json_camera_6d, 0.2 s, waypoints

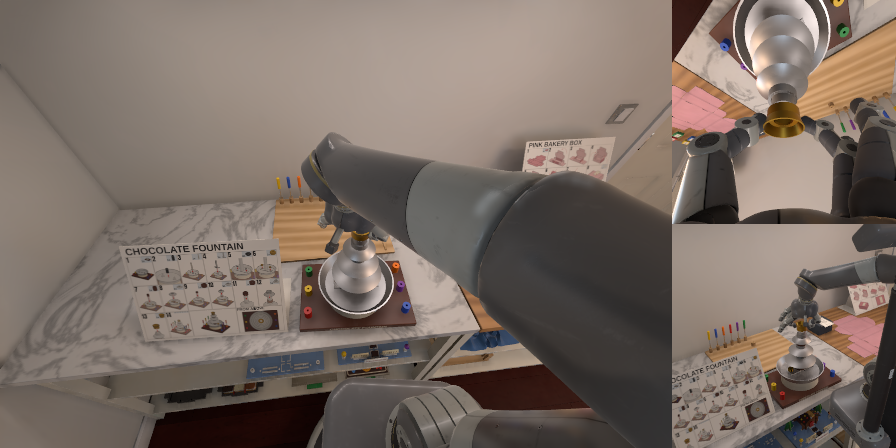R 60 11 623, 21 33 92, -85 -40 34, 41, tips 0 -34 175, 30 95 176, 0 30 177, -30 96 176. Base. Camera 782, 0 -70 -71
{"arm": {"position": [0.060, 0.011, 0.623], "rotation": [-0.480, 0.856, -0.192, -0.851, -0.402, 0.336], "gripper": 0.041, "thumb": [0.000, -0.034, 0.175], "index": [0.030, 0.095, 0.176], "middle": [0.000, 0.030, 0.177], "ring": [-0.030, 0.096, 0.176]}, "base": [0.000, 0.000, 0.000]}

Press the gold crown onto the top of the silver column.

{"arm": {"position": [0.060, 0.014, 0.626], "rotation": [-0.480, 0.856, -0.192, -0.852, -0.402, 0.336], "gripper": 0.026, "thumb": [0.000, -0.001, 0.162], "index": [0.030, 0.095, 0.176], "middle": [0.000, -0.019, 0.153], "ring": [-0.030, 0.096, 0.176]}, "base": [0.000, 0.000, 0.000]}
